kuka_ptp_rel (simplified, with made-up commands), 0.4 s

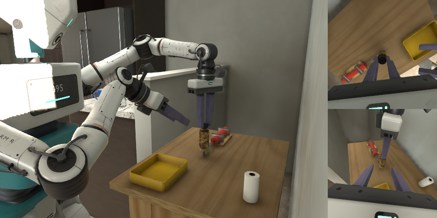R joints 68 1 -63 106 -143 79 39, 472 192 175, 53 61 -58, 76 -66 0, 64. L joints -55 147 50 72 -57 83 165, 551 278 141, 0 0 -100, -67 -74 0, 28. Torso joints 322. Base. Camera 641 -568 391, -27 94 -22, 96 28 -2

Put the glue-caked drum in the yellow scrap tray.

R: PTP_REL {A1 -0.01, A2 0.04, A3 0.01, A4 0.08, A5 -0.01, A6 0.02, A7 0.03}
L: PTP_REL {A1 0.89, A2 0.22, A3 0.05, A4 -0.73, A5 0.55, A6 1.17, A7 -0.47}
L: GRIP(0.0)
